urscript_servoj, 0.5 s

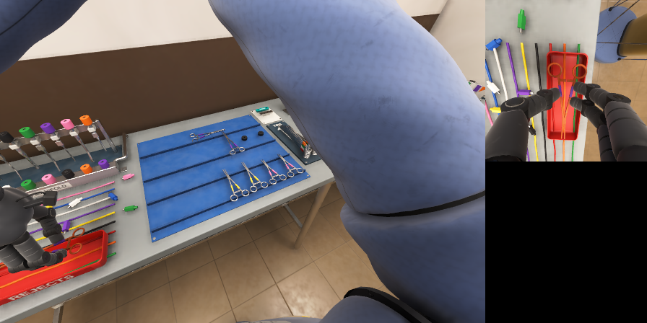R joints 126 -17 -102 108 -56 25 30, 418 358 87, 0 1 -100, -99 -16 0, 19, tips 0 -22 176, 15 21 178, -15 17 177. Torso joints 603. Base. Head -14 44. Camera 135 -19 538, 69 -17 -70, -24 -97 0
servoj([2.2033, -0.2959, -1.7786, 1.8788, -0.9838, 0.4447, 0.5202])
rq_move(224)
set_thumb([0.000, -0.022, 0.176])
set_index([0.015, 0.021, 0.178])
set_middle([-0.015, 0.017, 0.177])
set_torso([0.603])
set_base([0.000, 0.000, 0.0000])
set_head([-0.2456, 0.7704])

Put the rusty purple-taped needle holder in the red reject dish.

servoj([2.1857, -0.2995, -1.7925, 1.8872, -0.9747, 0.4160, 0.5268])
rq_move(249)
set_thumb([0.000, -0.013, 0.174])
set_index([0.015, 0.014, 0.175])
set_middle([-0.015, 0.012, 0.175])
set_base([0.000, 0.000, 0.0003])
set_head([-0.2437, 0.7706])
